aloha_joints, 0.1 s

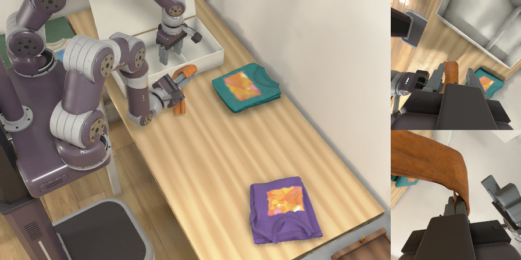R joints -32 33 78 70 14 -91 -141, 487 13 197, 95 31 -1, -24 74 63, 7. L joints -17 37 8 96 -9 44 132, 465 91 234, -3 12 -99, 95 31 0, 55. Torso joints 784. Base. Camera -82 -970 1313, 33 54 -78, 85 -52 0
[-0.294, 0.637, 0.144, 1.674, -0.154, 0.760, 2.298, 0.59, -0.557, 0.578, 1.362, 1.223, 0.242, -1.587, -2.456, 0.08, 0.784, 0.000, 0.000, 0.000]

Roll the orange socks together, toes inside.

[-0.258, 0.590, 0.140, 1.705, -0.110, 0.756, 2.228, 0.59, -0.558, 0.577, 1.362, 1.224, 0.243, -1.586, -2.456, 0.00, 0.784, 0.000, 0.000, 0.000]
